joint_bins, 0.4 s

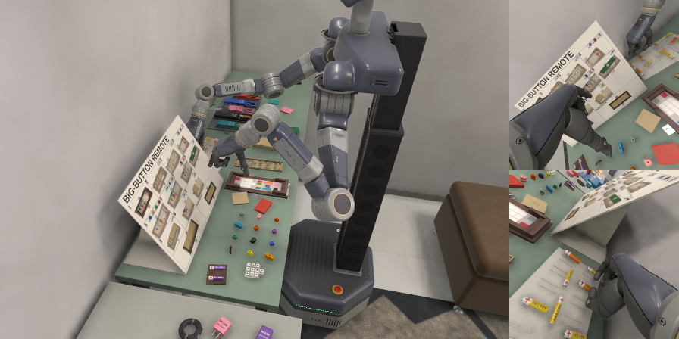R joints 0 56 -49 49 69 -66 -53, 585 68 41, 1 7 -100, 15 99 7, 6, tips 17 32 106, 18 62 108, 7 44 74, -10 40 66, -21 39 59. L joints 93 51 -61 126 63 -94 5, 390 329 203, 1 0 -100, -99 10 -1, 72, tips 15 12 123, 15 -106 124, 6 -44 74, -10 -40 66, -22 -39 60. Torso joints 576. Base. Camera 164 1177 915, 13 -76 -63, -98 -19 3

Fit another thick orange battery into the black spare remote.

122 129 130 117 130 133 123 17 128 128 128 128 128 128 128 128 128 128 128 128 128 128 128 128 128 128 129 128 128 128 191 128 128 128 128 128 128 128 128 128 128 128 128 128 128 128 128 128 128 128
